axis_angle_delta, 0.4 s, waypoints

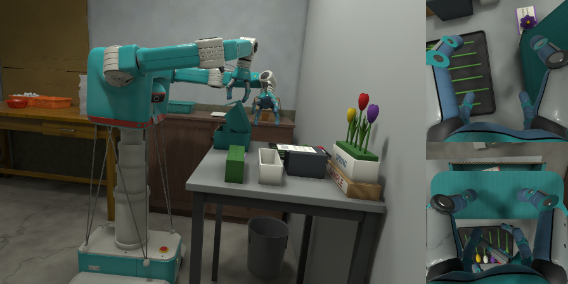R 470 -37 986, -13 1 -99, 78 62 -9, 73, tips 0 -43 124, 43 0 123, 0 43 123, -43 0 123. L 596 -66 914, -5 -69 -73, -85 -35 40, 110, tips 0 61 123, 62 0 123, 0 -62 123, -61 0 123. Base. Camera 444 -1220 1043, -5 98 -21, 100 7 6

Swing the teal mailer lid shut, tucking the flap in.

right position: -0.5 0.2 -1.8; rotation: -0.47 -0.88 0.02 1.2; gripper: 7.3; thumb: 0.0 0.0 0.0; index: 0.1 0.0 0.0; middle: 0.0 0.1 0.0; ring: -0.1 0.0 0.0
left position: -1.2 -2.9 -3.5; rotation: 0.15 -0.70 -0.70 0.7; gripper: 11.0; thumb: 0.0 0.0 -0.1; index: 0.0 0.0 0.0; middle: 0.0 0.0 0.0; ring: 0.0 0.0 0.0
base: 0.0 0.0 0.0
